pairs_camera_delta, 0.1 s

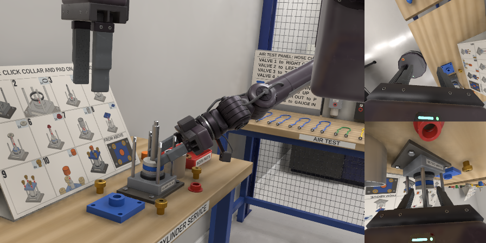R -57 80 910, -86 48 -16, 30 23 -93, 58. L -121 -57 521, -8 97 21, -54 -22 81, 62. Base. Camera 358, 8 -97 -21

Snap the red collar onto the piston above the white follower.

R: position x=+29 y=-6 z=+9 | L: position x=+0 y=+0 z=+0 rotation rx=+0.1 ry=+0.0 rz=+0.1 | base forward=+0 left=+0 turn_left=+0.0
